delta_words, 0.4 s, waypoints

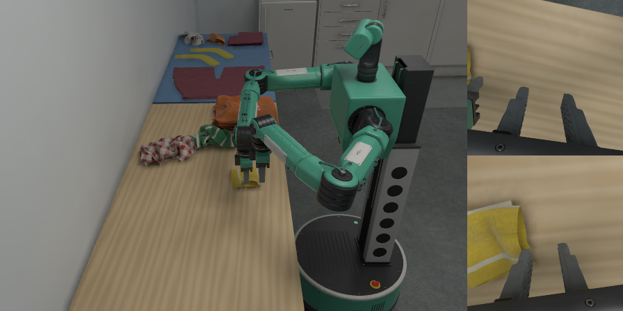R 23 1040 1348, 0 100 0, 2 0 -100, 30. L 77 913 1200, -1 100 1, -2 1 -100, 38. Base. Camera 1896, -2 57 82, 100 3 0

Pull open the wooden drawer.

R right 3 up 38 away 25 tipaway 1 open 5 L up 1 away 1 B500500500
